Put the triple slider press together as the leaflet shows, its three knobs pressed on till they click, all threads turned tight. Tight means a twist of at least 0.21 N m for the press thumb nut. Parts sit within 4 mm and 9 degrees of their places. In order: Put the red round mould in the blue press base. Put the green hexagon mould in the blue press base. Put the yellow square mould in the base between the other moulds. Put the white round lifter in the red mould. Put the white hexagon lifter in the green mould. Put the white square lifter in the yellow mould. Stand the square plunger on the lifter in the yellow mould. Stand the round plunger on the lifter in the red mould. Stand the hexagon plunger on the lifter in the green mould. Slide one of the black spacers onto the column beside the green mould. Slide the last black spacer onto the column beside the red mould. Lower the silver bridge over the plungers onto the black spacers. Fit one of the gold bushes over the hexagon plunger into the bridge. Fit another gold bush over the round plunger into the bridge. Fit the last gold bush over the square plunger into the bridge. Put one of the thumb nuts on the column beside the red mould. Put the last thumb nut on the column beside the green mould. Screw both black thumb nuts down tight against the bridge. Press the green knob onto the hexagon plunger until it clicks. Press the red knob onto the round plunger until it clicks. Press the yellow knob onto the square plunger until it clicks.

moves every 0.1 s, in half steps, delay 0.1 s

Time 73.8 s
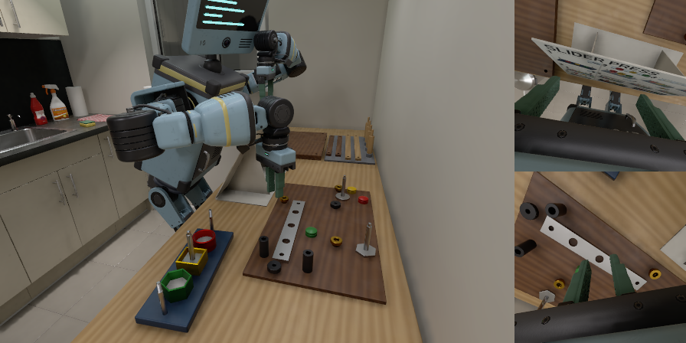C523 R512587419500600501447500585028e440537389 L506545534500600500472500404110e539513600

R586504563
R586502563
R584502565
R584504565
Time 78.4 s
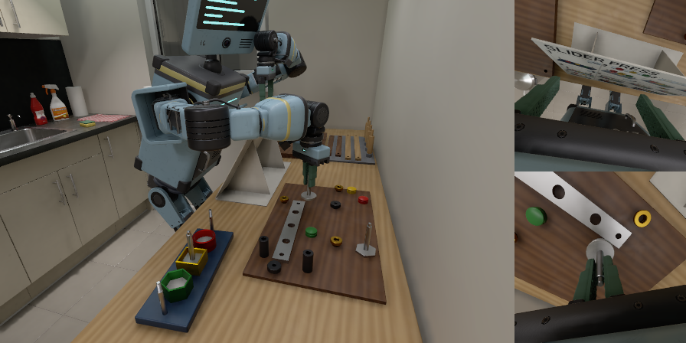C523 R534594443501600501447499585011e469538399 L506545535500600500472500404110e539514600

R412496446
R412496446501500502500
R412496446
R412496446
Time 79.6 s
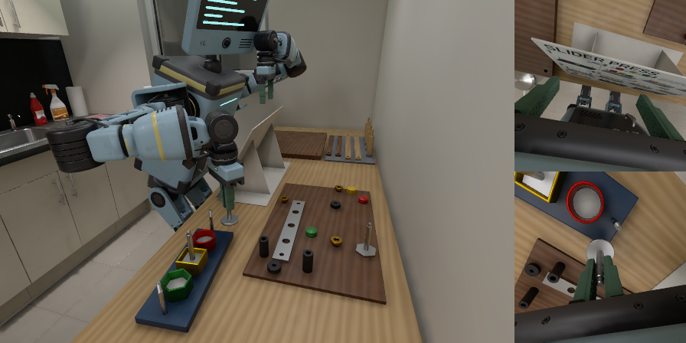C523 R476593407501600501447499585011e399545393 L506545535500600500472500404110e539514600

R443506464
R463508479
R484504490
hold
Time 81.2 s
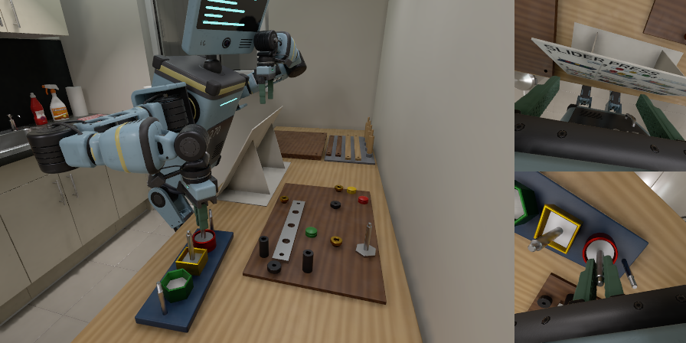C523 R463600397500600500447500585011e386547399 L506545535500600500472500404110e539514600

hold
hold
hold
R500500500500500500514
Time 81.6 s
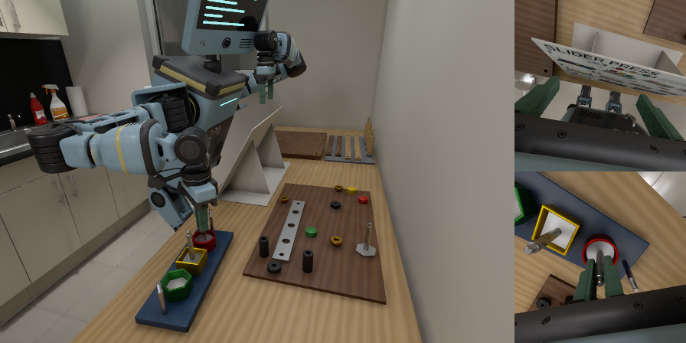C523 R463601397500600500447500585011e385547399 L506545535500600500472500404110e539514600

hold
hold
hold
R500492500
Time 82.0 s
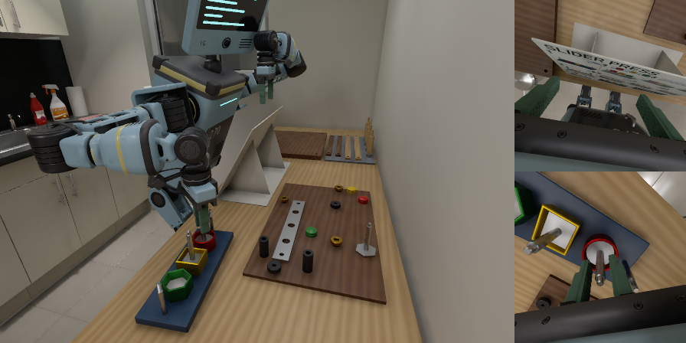C523 R463601397500600500447500585025e385547399 L506545535500600500472500404110e539514600

R500474500
R503450500e507506496
R510424499e516504491
R534426497500502500500e544490478
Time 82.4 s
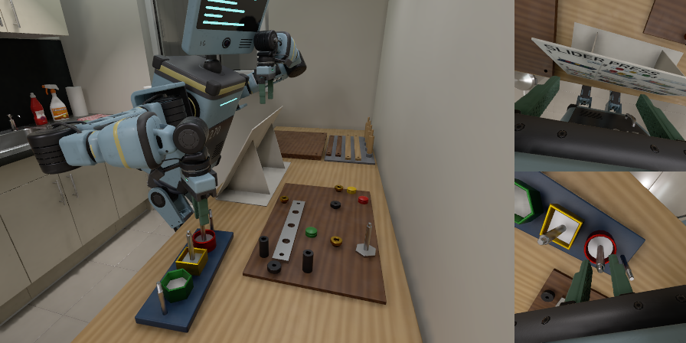C523 R463593397500600500447500585025e386548399 L506545535500600500472500404110e539514600

R574456497502504499500e577482463
R604484495503504497503
R613496493502506496500
R611500494502508493500
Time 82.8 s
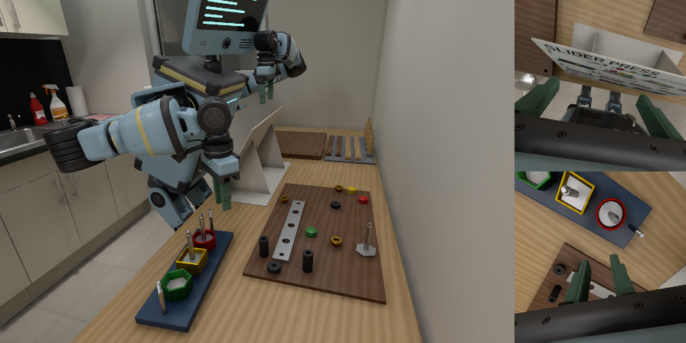C523 R481584396501600502449499586028e401545392 L506545535500600500472500404110e539514600

R610502496502508493500
R612502496502508493500
R614504495503508492500e595482495
R613506493502508490500
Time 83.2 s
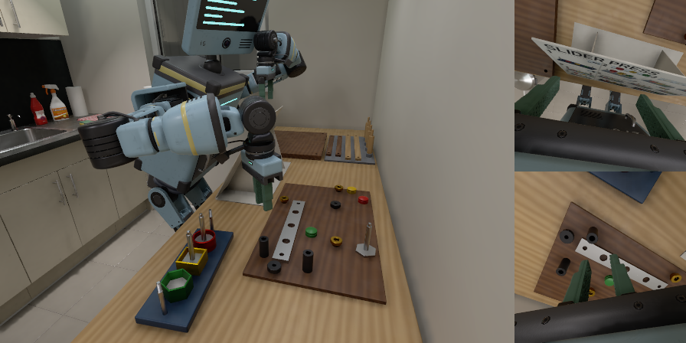C523 R505584396506600504455499589028e423541388 L506545535500600500472500404110e539514600

R613506493502508490500
R611510494502506493500
R613510493501506492500
R614510492502508490500
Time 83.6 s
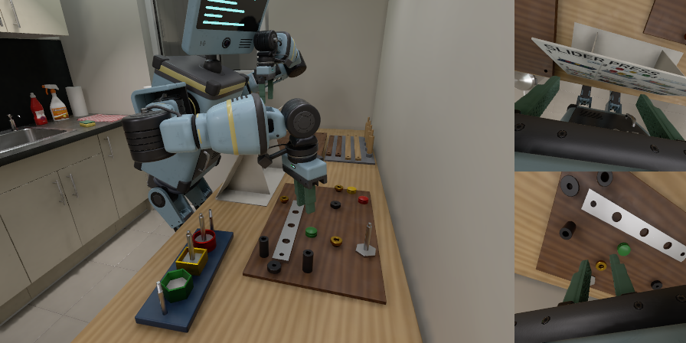C523 R530586395512599506459499591028e444539390 L506545535500600500472500404110e539514600

R611512492502508490500e594496533
R608514491501508492500
R607516493499506493500
R590520494499504496500
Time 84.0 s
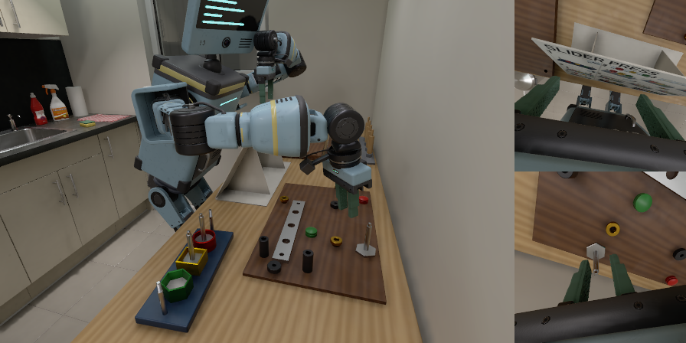C523 R555588394518598508465499594028e465538397 L506545535501600500472500404110e539513600

R563518494499504496500
R532514494
R512506495
hold
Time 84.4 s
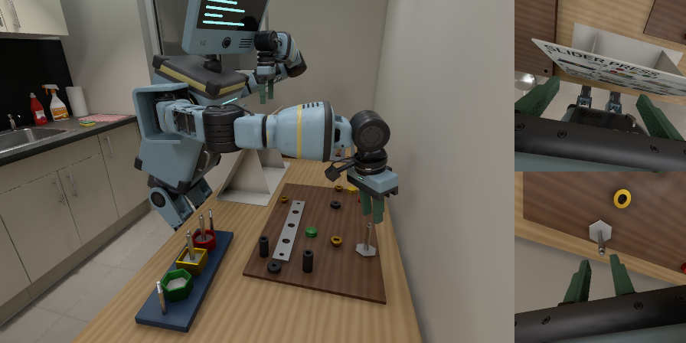C523 R566592394520598508467499594028e480540406 L506545535500600500472500404110e539514600

hold
R499500498
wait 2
R500498497
hold
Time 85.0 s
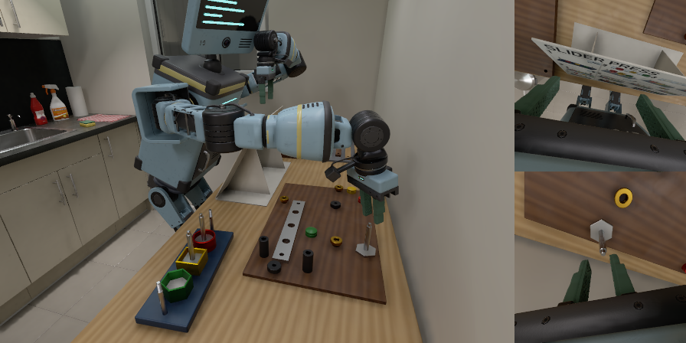C523 R566592393520598507467500594028e480541407 L506545535500600500472500404110e539514600

R500500500
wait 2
R500504506503498500500
R500510513504498499500
R501520510
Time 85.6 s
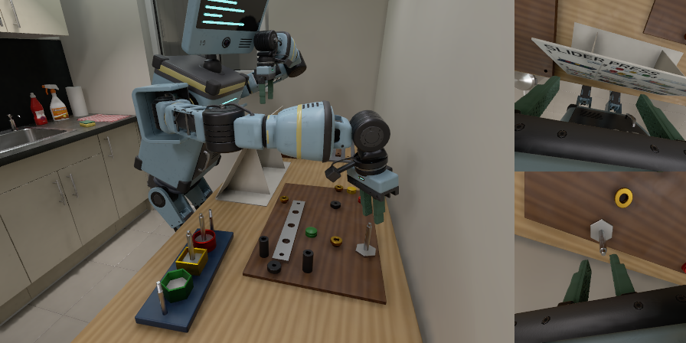C523 R566592394520598508466499594028e480541407 L506545535500600500472500404110e539514600

R500530503
R500540500
R500544500
R500540500
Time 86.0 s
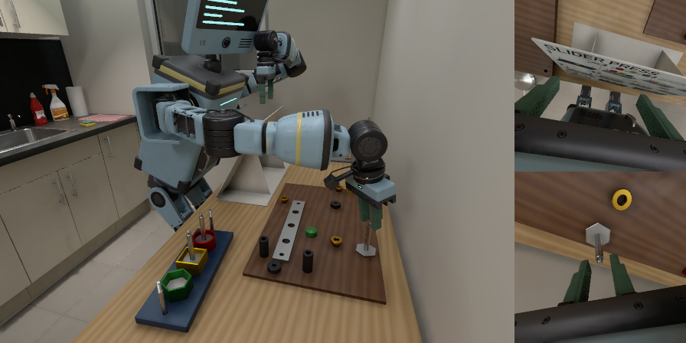C523 R566598395520597509466498594028e479544406 L506545535500600500472500404110e539514600

R500530500
R500520500
R500516500
hold
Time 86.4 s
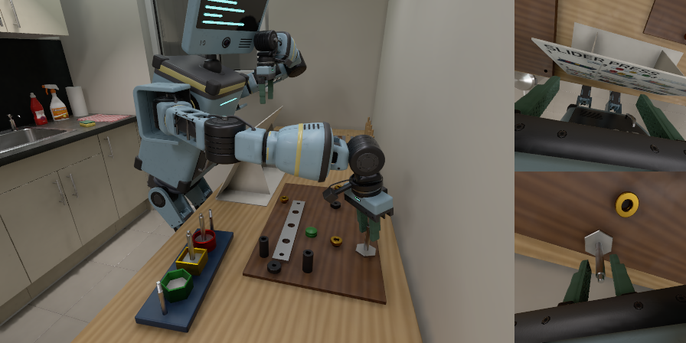C523 R566605395520597509466498594028e480547406 L506545535500600500472500404110e539514600

hold
R500500500500500500479
hold
hold
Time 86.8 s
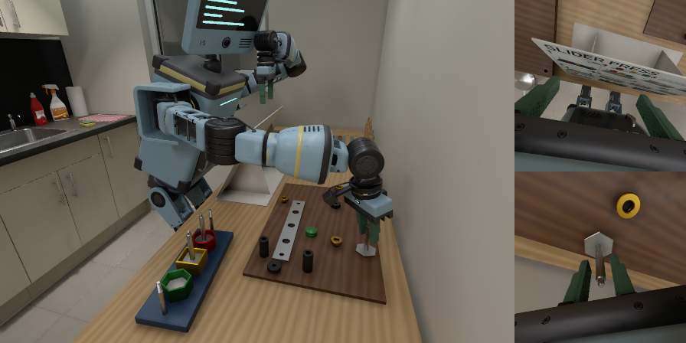C523 R566606395520597509466498594028e480548407 L506545535500600500472500404110e539514600

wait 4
R500502500
R501502502
hold
hold
hold
R498486501
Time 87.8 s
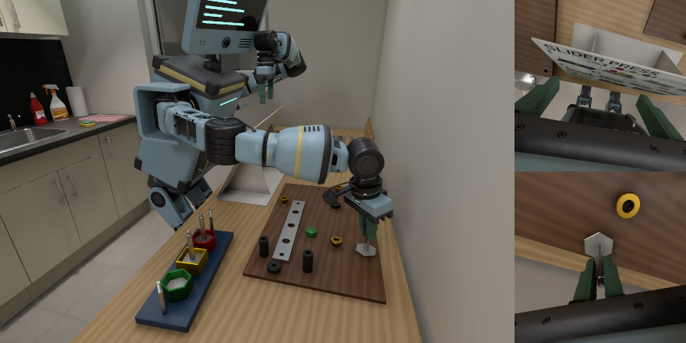C523 R566606395520597509466498594011e480548407 L506545535500600500472500404110e539514600

R494470500
R472450492
R444442484500498500500
R422450477501496502500
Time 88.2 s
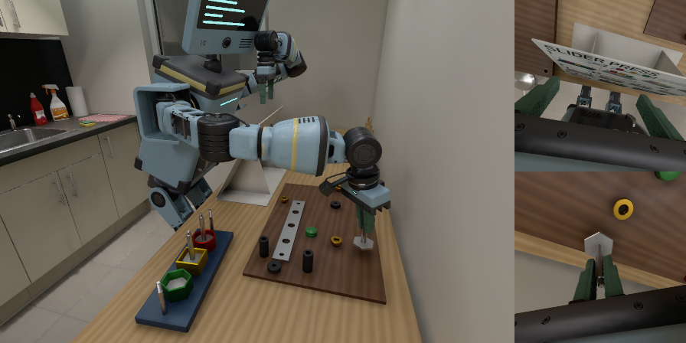C523 R562599394520597509466499594011e476545404 L506545535500600500472500404110e539514600

R408466473503494500500
R403478473503494500500
R400484472501494502500
R398490474501494502500
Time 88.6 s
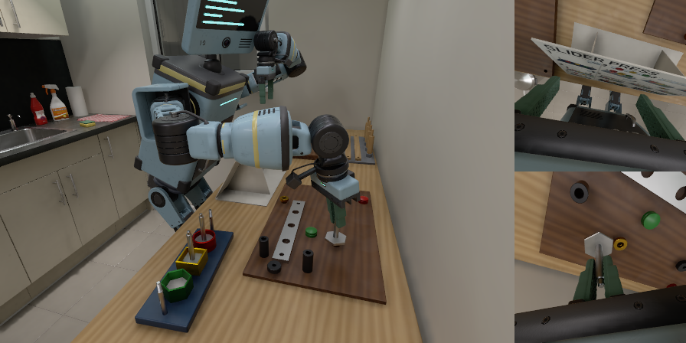C523 R542591388520597510462498593011e457542393 L506545534500600500472500404110e539514600

R397492472500492500500
R399496471500492500500
R399498471501494502500
R399500471501494502500
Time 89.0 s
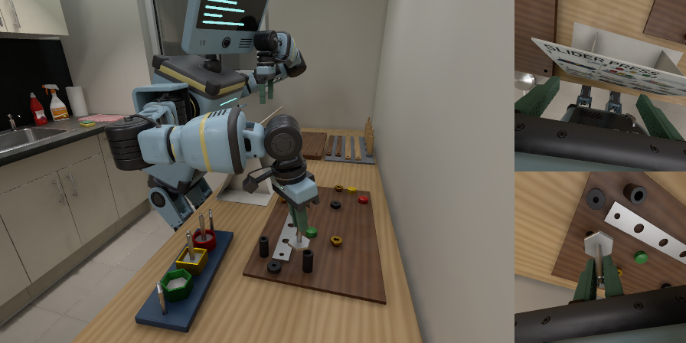C523 R520590381520597511457499590011e435542388 L506545535500600500472500404110e539514600

R399500471501492502500
R400502472501492502500
R400504472500494500500
R400506470500494500500
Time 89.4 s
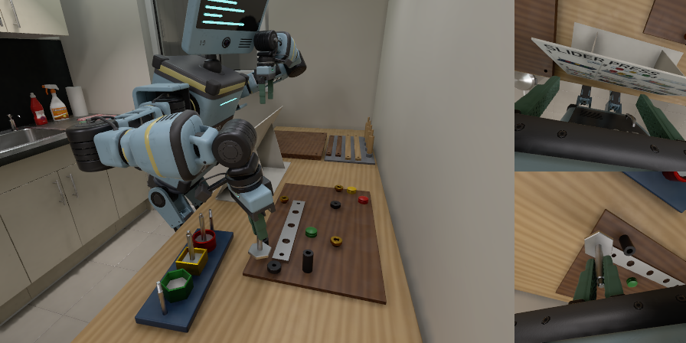C523 R498590375519597512452499588011e415543389 L506545535500600500472500404110e539514600

R400506470501494502500e423510521 Le501500502
R399506471501494502500e426516524
R403508473500494500500
R403512473500494500500
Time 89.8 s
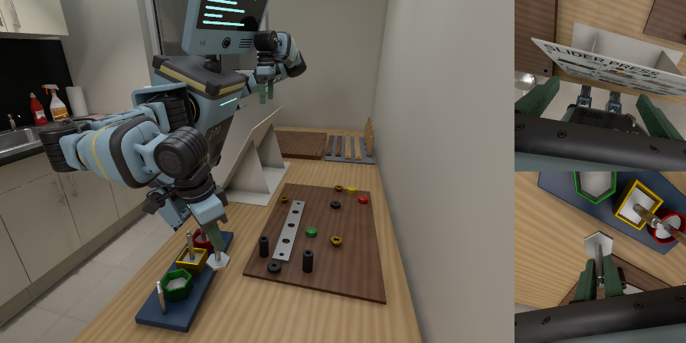C523 R475591368519597513448499586011e397545393 L506545535500600500472500404110e539514600

R410512475
R432510479500498500500
R457508487
R481506493500498503500
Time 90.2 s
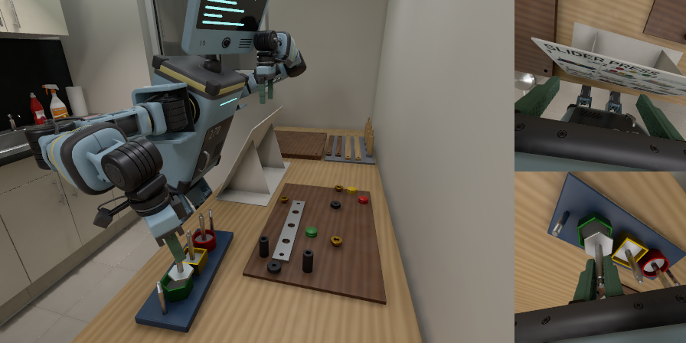C523 R458594363519597513446499584011e385545400 L506545535500600500472500404110e539514600

hold
hold
hold
R502498496500500497500
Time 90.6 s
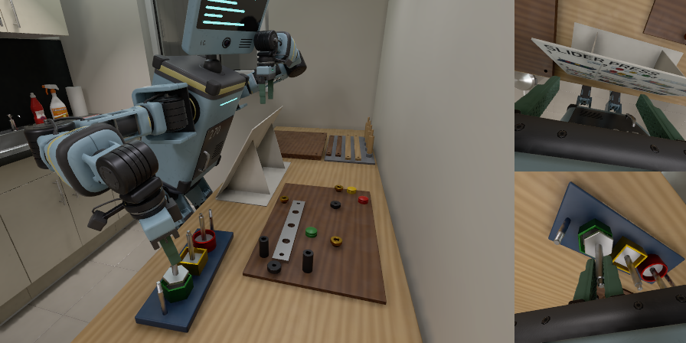C523 R457595362517598513445499584011e384545400 L506545535500600500472500404110e539514600

R503500492499500496500
R502506493
R500512497499498498500
R500518500
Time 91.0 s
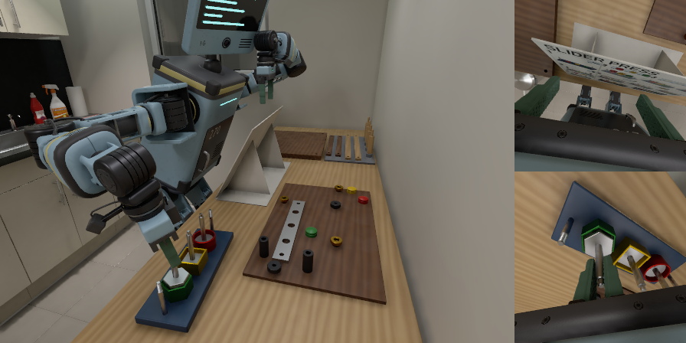C523 R457595361519597513445500584011e384545400 L506545535500600500472500404110e539514600

R498520501
R498518501
R500514500e498508501
hold
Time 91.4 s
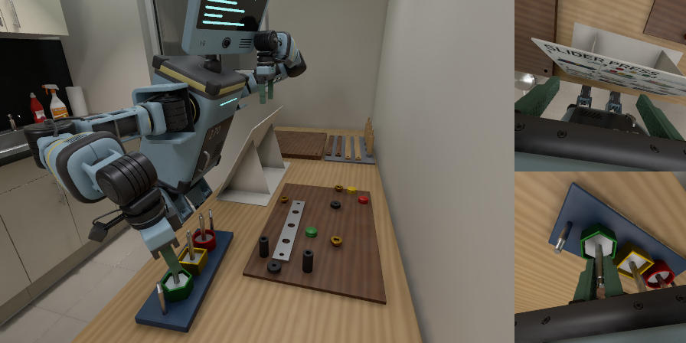C523 R457600361520597513445500583011e384545400 L506545535500600500472500404110e539514600

R500502500
hold
hold
R500502500500500500514
hold
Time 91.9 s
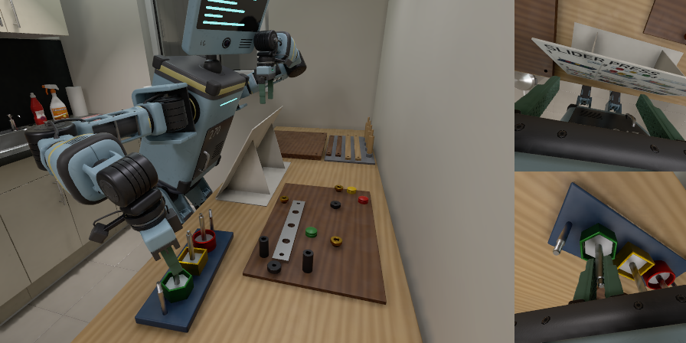C523 R457600361519597512445500583011e384546400 L506545535500600500472500404110e539514600

hold
hold
R500492500
R500478500
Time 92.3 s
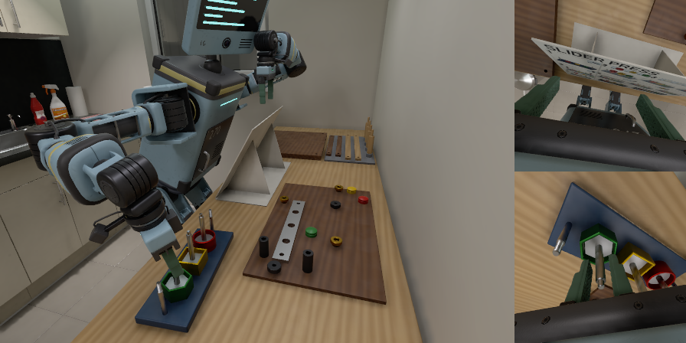C523 R457600361519597512445500583025e384546400 L506545535500600500472500404110e539514600

R508460501
R522442505
R549448511498502501500
R578472517498502504500
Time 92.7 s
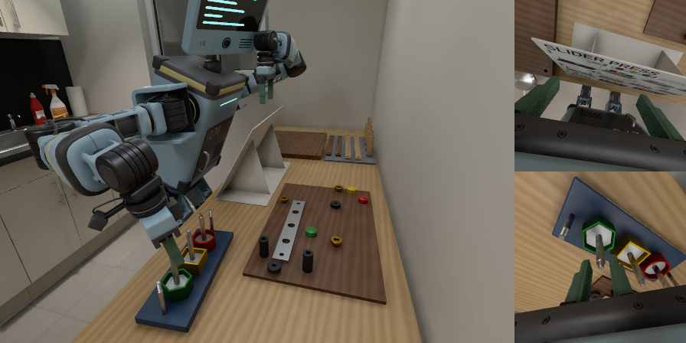C523 R459592361520597512445501583025e385545399 L506545535500600500472500404110e539514600

R595494521495500507514
R599504523494500508500
R597508525495500510500
R598510522494500508500
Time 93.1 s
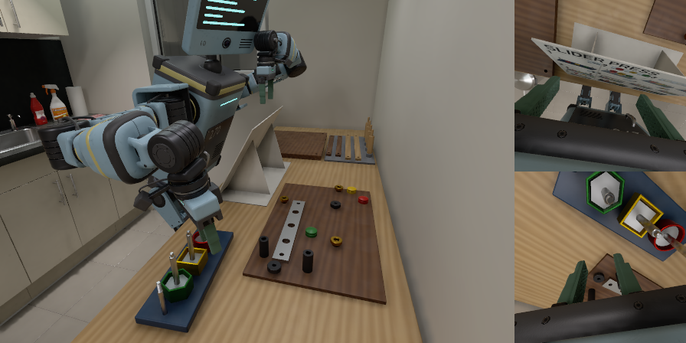C523 R478589366515598509445500584039e399543393 L506545534500600500472500404110e539514600

R598512522494500508500
R596514523494500508500
R596516523494500508500e598494492
R595518522495500507500e599492499
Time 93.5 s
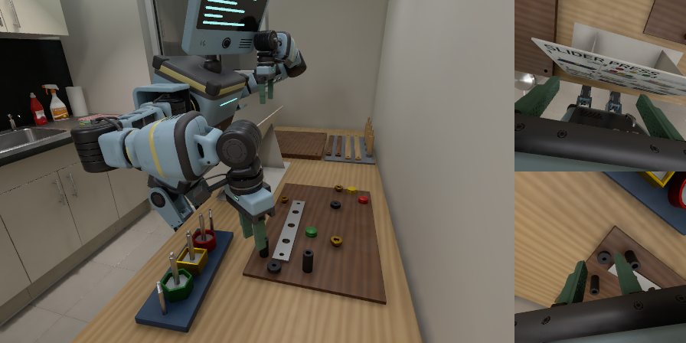C523 R500591371508600505445500584039e420543388 L506545535500600500472500404110e539514600

R593522520495500507500e597496506
R588530520495502507500
R574526516495500504500
R546524511497500503500
